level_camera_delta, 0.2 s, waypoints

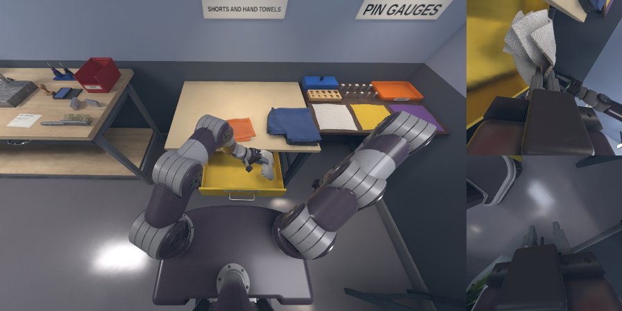R 416 786 252, 0 100 -2, 55 2 83, 35. L 172 739 418, 82 58 0, 58 -82 -1, 12. Base. Head 0 58. Camera 1592, 0 85 53, 100 0 0

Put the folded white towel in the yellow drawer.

R499500499 L496541501500498501494 B501500500 E503500
